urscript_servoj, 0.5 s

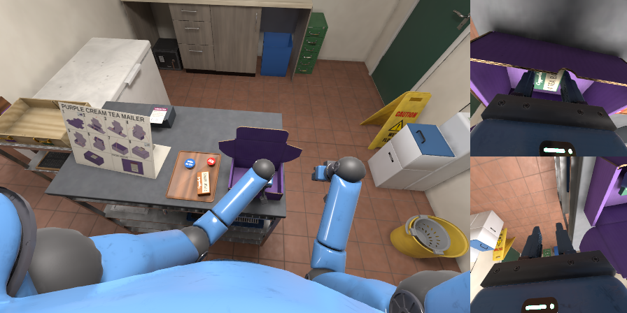R joints 12 0 121 4 -99 -10, 487 -284 150, 38 -1 -93, 1 100 0, 30. L joints -37 15 84 -7 -89 36, 483 -56 38, 21 0 -98, 1 100 0, 50. Torso joints 803. Base. Camera 101 8 837, 55 6 -84, 10 -99 0
servoj([0.2062, 0.0036, 2.1094, 0.0722, -1.7306, -0.1676]) # right
rq_move(173) # right
servoj([-0.6509, 0.2589, 1.4588, -0.1255, -1.5491, 0.6327]) # left
rq_move(119) # left
set_torso([0.803])
set_base([0.000, 0.000, 0.0000])

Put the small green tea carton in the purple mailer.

servoj([0.2059, 0.0040, 2.1086, 0.0720, -1.7304, -0.1673]) # right
servoj([-0.6457, 0.2563, 1.4038, -0.1173, -1.4903, 0.6358]) # left
rq_move(87) # left
set_base([0.000, 0.000, 0.0001])
